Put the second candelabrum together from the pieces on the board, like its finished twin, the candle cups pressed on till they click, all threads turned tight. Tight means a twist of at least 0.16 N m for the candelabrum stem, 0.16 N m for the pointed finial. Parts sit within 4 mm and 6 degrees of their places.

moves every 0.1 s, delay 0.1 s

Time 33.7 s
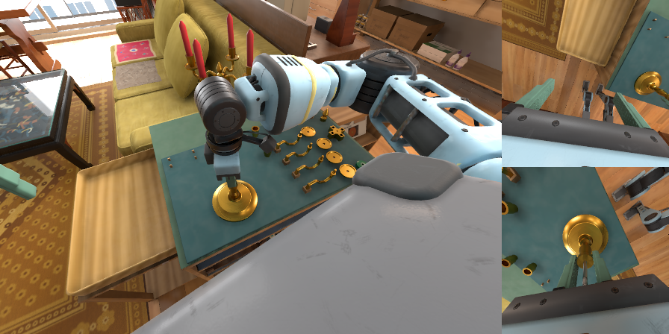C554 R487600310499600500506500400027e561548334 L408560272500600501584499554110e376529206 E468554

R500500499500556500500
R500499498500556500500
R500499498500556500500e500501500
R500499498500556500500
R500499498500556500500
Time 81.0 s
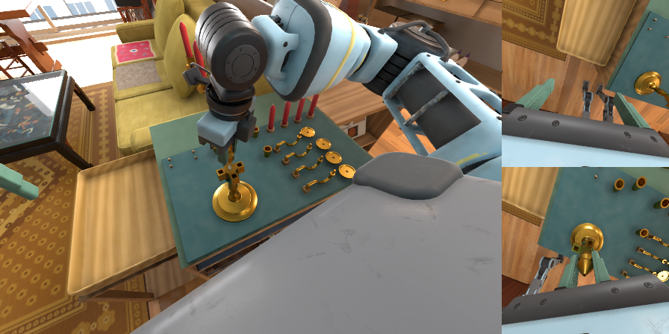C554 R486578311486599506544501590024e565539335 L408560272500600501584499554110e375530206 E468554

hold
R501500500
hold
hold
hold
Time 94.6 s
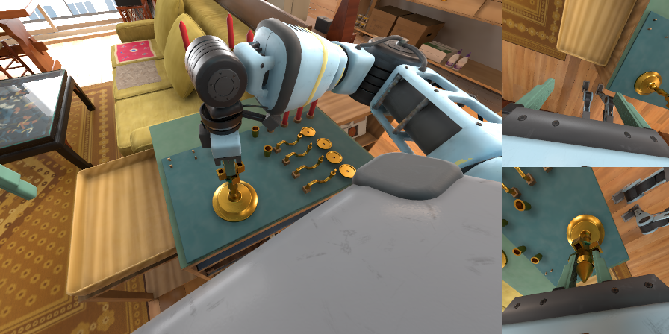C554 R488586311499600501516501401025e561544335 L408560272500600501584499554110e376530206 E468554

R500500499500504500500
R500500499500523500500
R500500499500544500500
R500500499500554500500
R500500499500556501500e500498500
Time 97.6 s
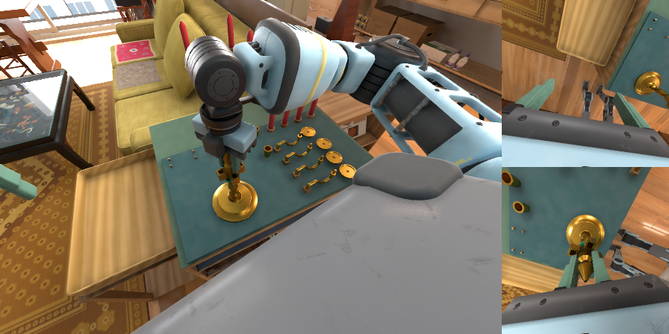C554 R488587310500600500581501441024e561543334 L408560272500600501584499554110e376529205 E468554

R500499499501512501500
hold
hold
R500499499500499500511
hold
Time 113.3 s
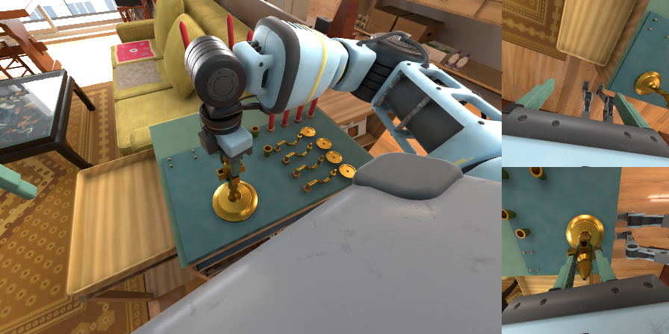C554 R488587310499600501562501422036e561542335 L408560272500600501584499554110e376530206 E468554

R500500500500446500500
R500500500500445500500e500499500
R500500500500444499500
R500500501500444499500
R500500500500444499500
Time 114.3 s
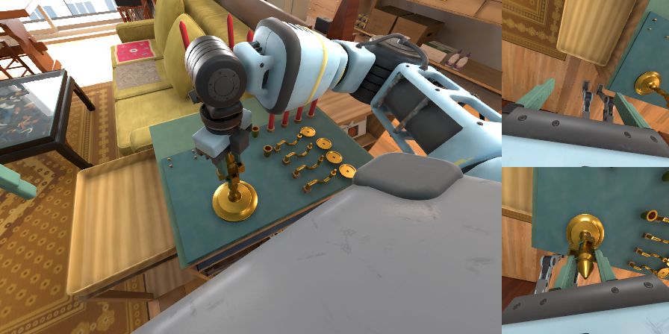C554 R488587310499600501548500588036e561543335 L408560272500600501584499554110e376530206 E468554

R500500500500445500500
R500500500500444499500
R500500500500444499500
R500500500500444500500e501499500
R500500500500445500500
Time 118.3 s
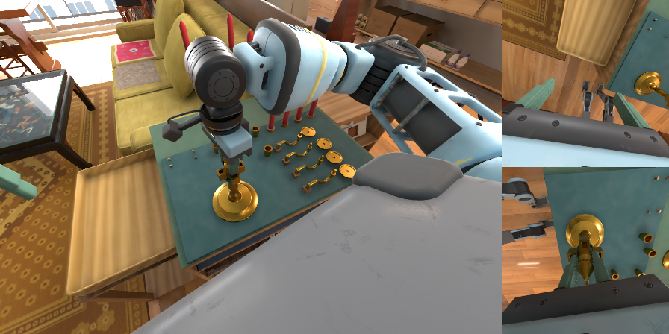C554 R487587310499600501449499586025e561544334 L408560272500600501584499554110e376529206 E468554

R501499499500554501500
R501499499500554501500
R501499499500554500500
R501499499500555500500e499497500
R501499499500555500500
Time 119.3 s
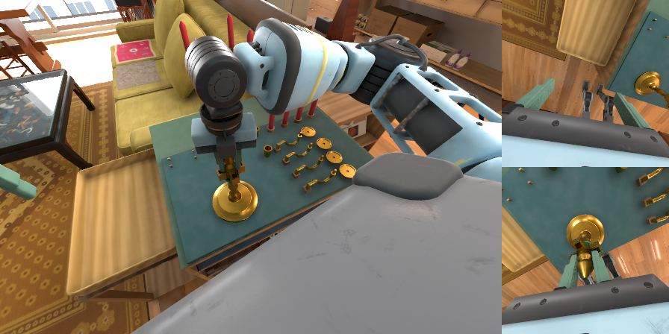C554 R488587310499600501600501507025e561543335 L408560272500600501584499554110e376529206 E468554

R501499501500556501500
R501500501500551501500e503497500
R501500500500533500500
hold
hold
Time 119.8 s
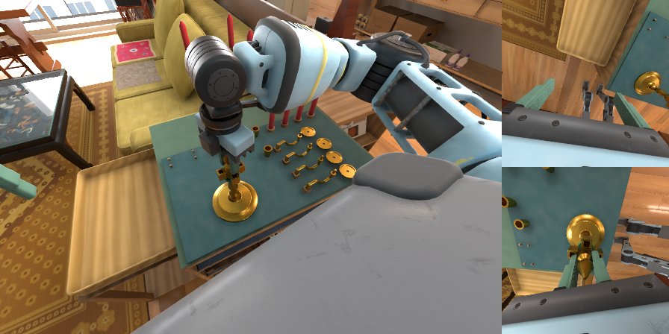C554 R487587310499600501571501430025e561542335 L408560272500600501584499554110e376529206 E468554

hold
R501500500500501500514
hold
hold
hold
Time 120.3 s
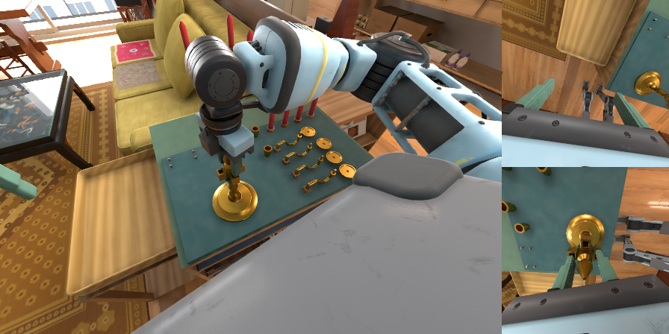C554 R487587310499600501567501426038e561542335 L408560272500600501584499554110e375530206 E468554

R500500500
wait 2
R500490500
R500479500
R500471500e499482500
R501469501e501473499
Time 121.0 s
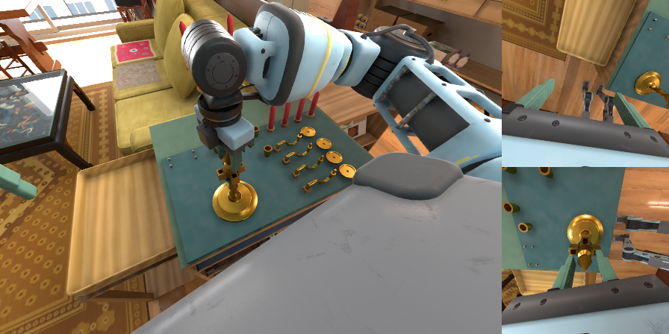C554 R488581310499600501567501426038e561540335 L408560272500600501584499554110e376530206 E468554

R507471503500501500500e507474498
R515479507499502500497e518481498
R526501513499504501500e533497498
R535523516499505501496e544513497
R539532518499506501500e548518494
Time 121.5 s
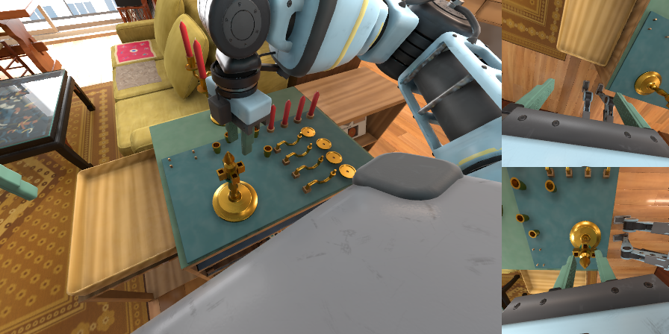C554 R496573315498600500564501423034e569530334 L408560272500600501584499554110e376529206 E468554

R538532518499506501500
R538533518499505501500
R538533518499505501495
R538533517499506501500
R539533517499506501500
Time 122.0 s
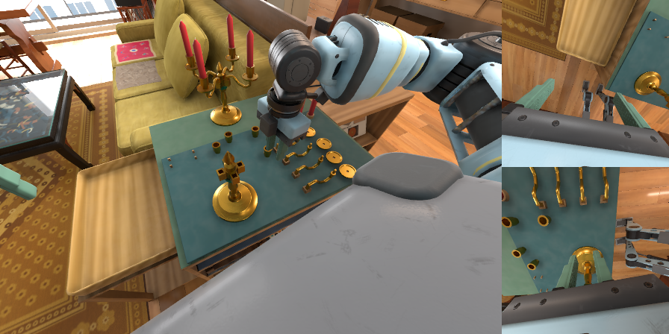C554 R516591324496600498556501417029e594540328 L408560272500600501584499554110e376530206 E468554

R538532518500506501500
R537532518500506501497
R535533516499505501500
R530532514499504501500
R519526509
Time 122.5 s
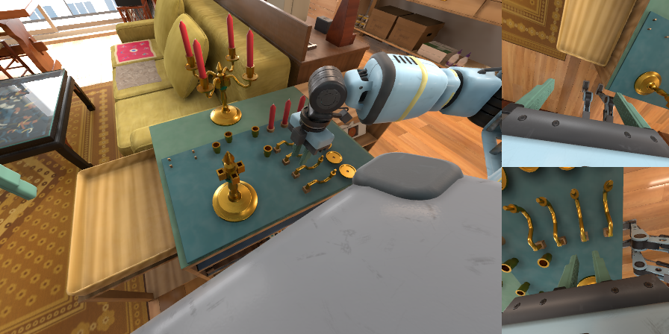C554 R536609334494600497547500412026e613545317 L408560272500600501584499554110e375530206 E468554

R507518503
R501511500
R500506500
R500503501500501500500
R500502500
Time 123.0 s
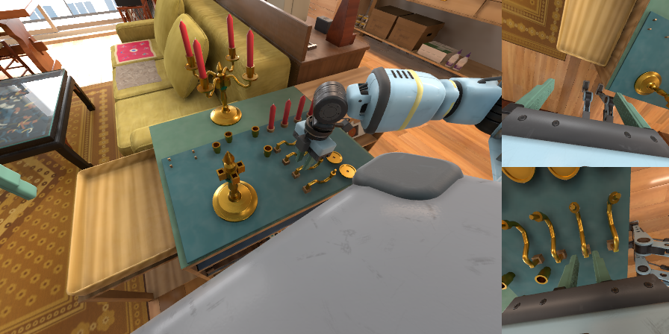C554 R539617335493600497546501411026e616547315 L408560272500600501584499554110e376530206 E468554

hold
R500500500
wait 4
R499499500
hold
hold
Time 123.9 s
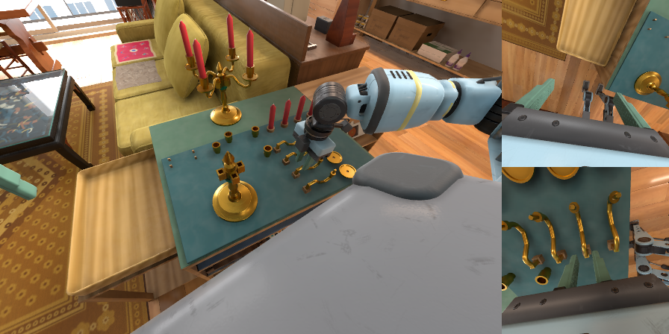C554 R539617336493600497545501411026e616547315 L408560272500600501584499554110e376530206 E468554

hold
R500508500501500499500
R500515499
R500517499
R500515499e498500502
R500509499
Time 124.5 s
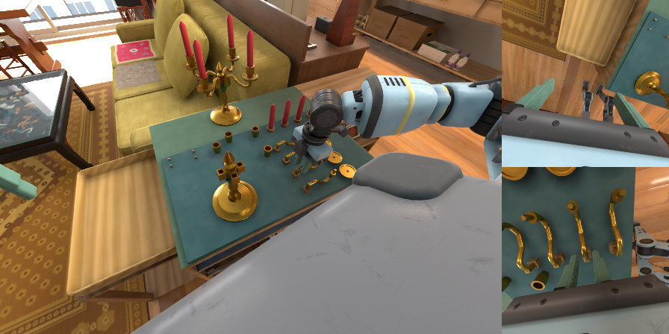C554 R539621335494600498545501411026e615549315 L408560272500600501584499554110e376530206 E468554

hold
hold
R500500500501500500474
hold
R500500500500500500500
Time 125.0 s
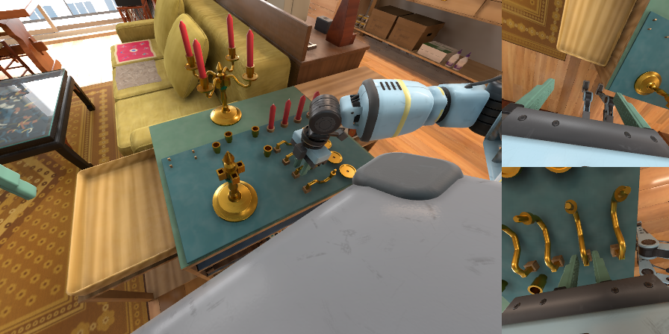C554 R539624335494600499545502411018e614548316 L408560272500600501584499554110e376529206 E468554

hold
hold
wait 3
R500490500
R500479500
R500467500
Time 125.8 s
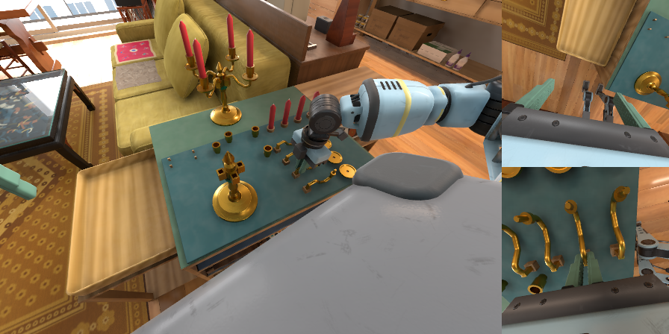C554 R539623335494600498545501411009e615548316 L408560272500600501584499554110e376529206 E468554

R499458500500499500500
R498452499499497500500
R497450499499496500500
R495448498500494500500
R493448497500491500500
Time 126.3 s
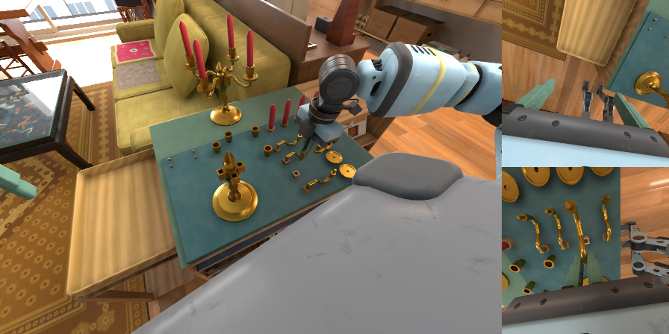C554 R538600335494600498548501412009e616543314 L408560272500600501584499554110e376529206 E468554

R491449496500487499500e488486510
R489450495500483499500e485484512
R485451493500477499500
R481455491500472499500
R478464490500467500500
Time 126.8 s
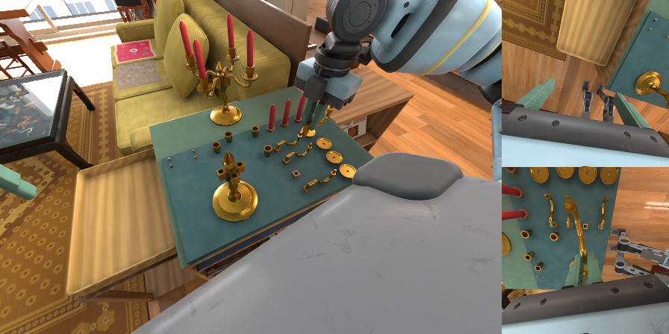C554 R533572332495600497571501429009e610536319 L408560272500600501584499554110e376530206 E468554

R476475490500464500500
R476484489501463499500
R476491489501463499500e473492512
R476496489500463500500e475489509
R476498489501463500500e477487507
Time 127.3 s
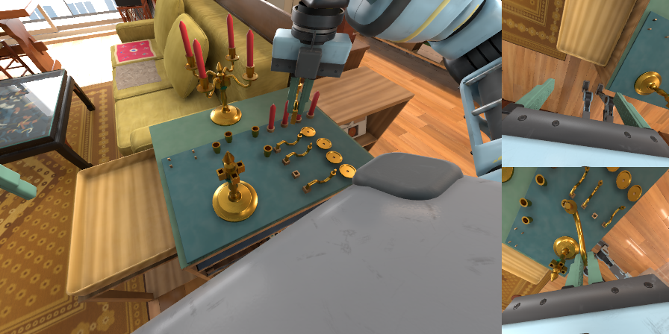C554 R521559326499600496599501488009e595531327 L408560272500600501584499554110e376529206 E468554

R476500489501463501500e476492507
R475500489501463501500e475491506
R476500490501463501500e475491505
R476499489501463501500e475494505
R476500489501463501500e475498505
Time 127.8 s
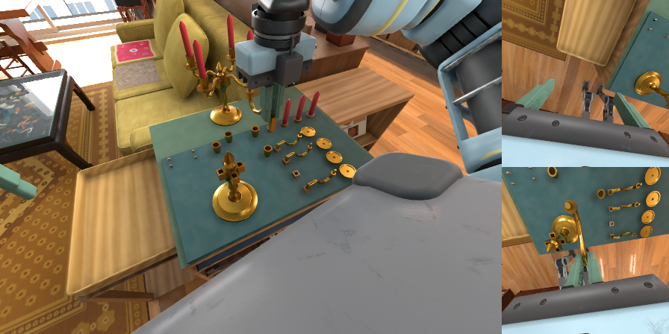C554 R508559320501600498583500555009e581525331 L408560272500600501584499554110e376529206 E468554

R476500489501463501500e475491502
R475499489501463501500e476489501
R475499489501463501500e474493501
R476500489500462501500e475500502
R476503489500462501500e475504502
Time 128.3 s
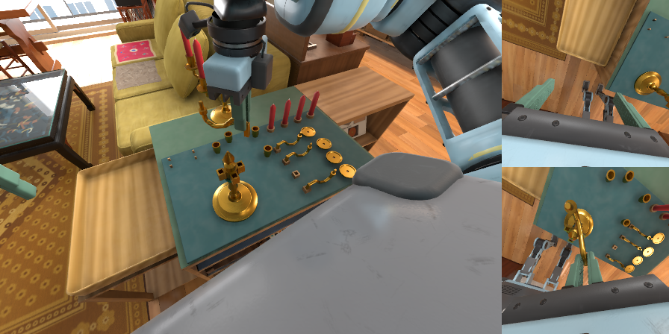C554 R494559314500600500528500596009e568522332 L408560272500600501584499554110e376529206 E468554

R476508489500463502500e475506501
R476516489500464502500
R481528491500471501500
R487536494500480501500
R493532497500489501500
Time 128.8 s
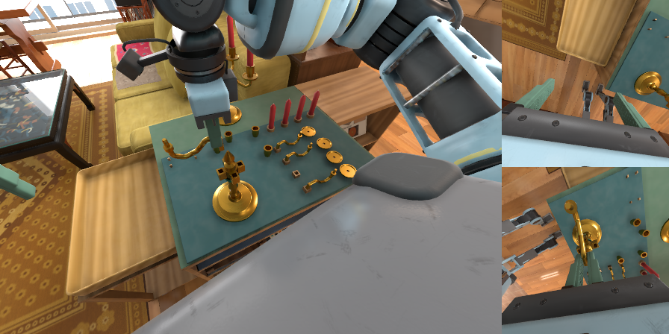C554 R482566308499600500464500593009e555527333 L408559272500600501584499554110e376529206 E468554

R498521499
R500511500
R500506500
R500503500
hold
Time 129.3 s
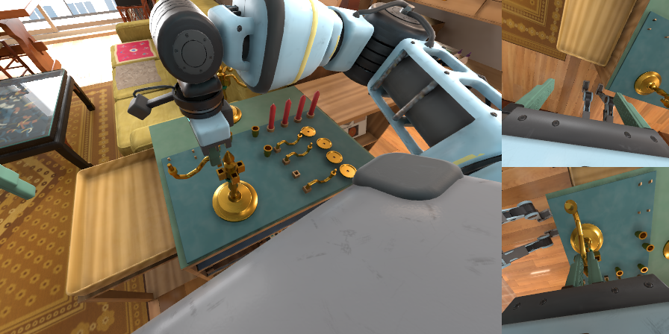C554 R480577307498600499455499589009e554533334 L408559272500600501584499554110e376529206 E468554

hold
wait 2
R500506499500500499500
R501511498
R501512499500500499500
R500509500e500501500
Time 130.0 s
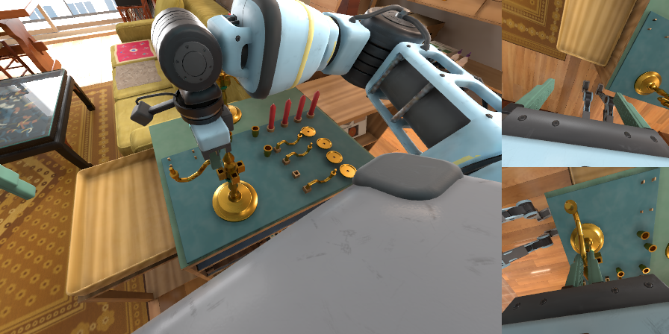C554 R481580307499600499455500589009e553534334 L408559272500600501584499554110e376529206 E468554

R499509500
R500510500
R501511500
R500509500
R500505500
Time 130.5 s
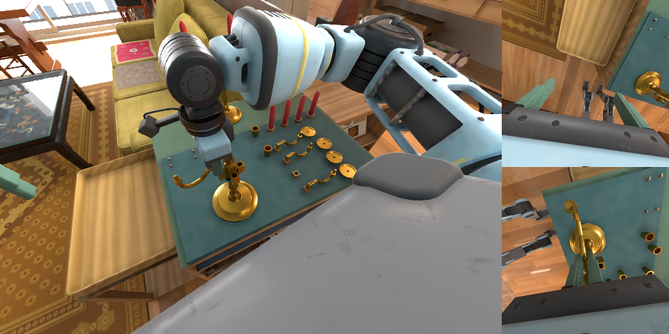C554 R480585307499600499455500589009e553537334 L408560272500600501584499554110e376529206 E468554

hold
hold
R500501500500500500513
hold
hold
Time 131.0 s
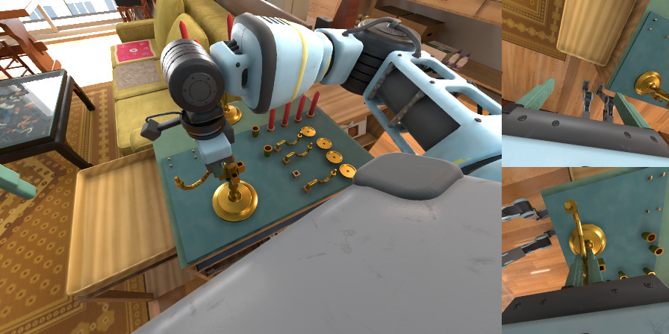C554 R480587307499600500455500589016e553537334 L408559272500600501584499554110e376529206 E468554

hold
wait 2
R500490500
R501478501
R505467504
R512462509
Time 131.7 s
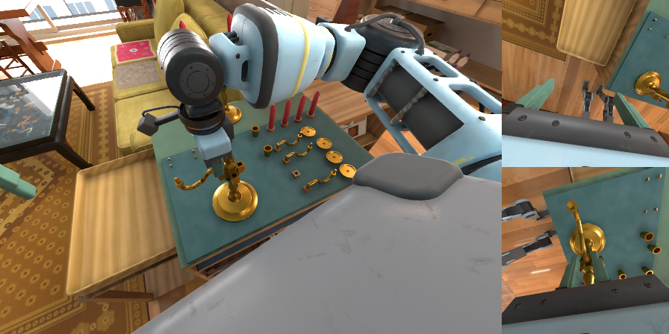C554 R480582307499600500455500589022e553535334 L408559272500600501584499554110e376529206 E468554

R523469519499500501500e529485500
R534482527
R540493531
R541499532500500501500
R540503533
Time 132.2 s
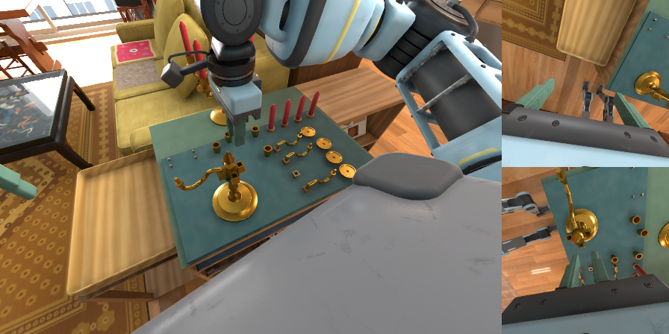C554 R494570318498600499455500589022e570531334 L408560272500600501584499554110e375530206 E468554

R540506532499500501503
R539511531499500501500e544507488
R539517530500500501500
R537523529500500501500
R533529527
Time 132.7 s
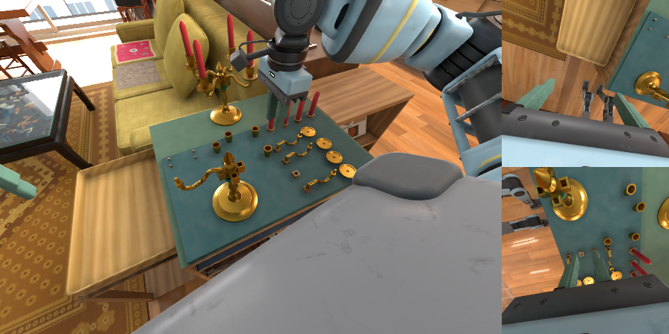C554 R513573334496600498455500589025e593535328 L408560272500600501584499554110e376529206 E468554

R528536523
R524542518500501501500
R518546514
R514548510e509509494
R508547507
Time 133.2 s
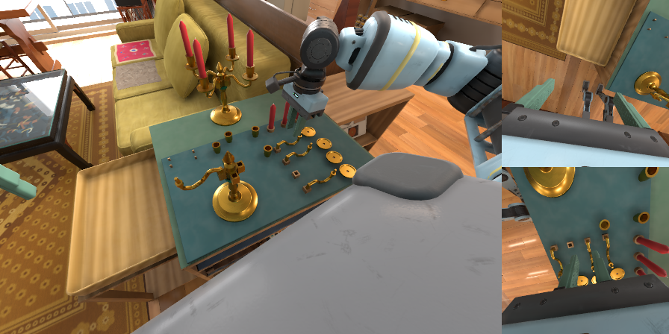C554 R529594347494600497456500590025e606543322 L408560272500600501584499554110e375529206 E468554

R505542504501500500500
R502532501
R501522500
R501513500
R501507501
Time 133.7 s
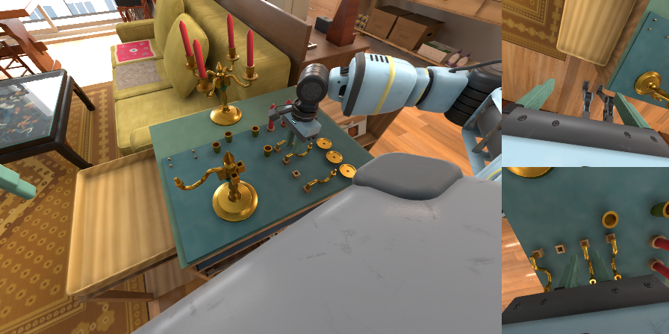C554 R532614349494600498455499589025e607548321 L408559272500600501584499554110e376529206 E468554

R500503501
R500502500
hold
hold
hold
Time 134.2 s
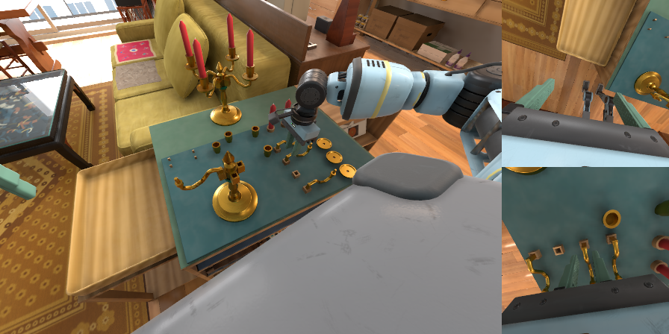C554 R532616349494600498455499590025e607548321 L408559272500600501584499554110e376529206 E468554

R499508499499500500500
R498515499
R498518499
R499515500
R500510500
